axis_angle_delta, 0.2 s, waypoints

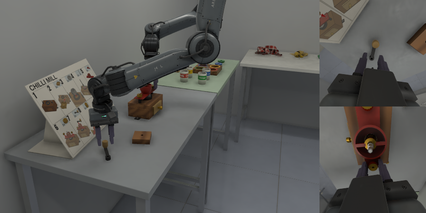R 419 -53 112, 1 0 -100, 99 14 1, 33. L 364 436 62, 0 0 -100, -74 -68 0, 34. Base. Camera -202 1199 581, 38 -84 -38, -91 -42 0

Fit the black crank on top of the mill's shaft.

right position: 0.0 -0.1 0.0; rotation: 0.00 0.00 1.00 28.0
left position: 0.0 0.0 0.0
base: 0.0 0.0 0.0
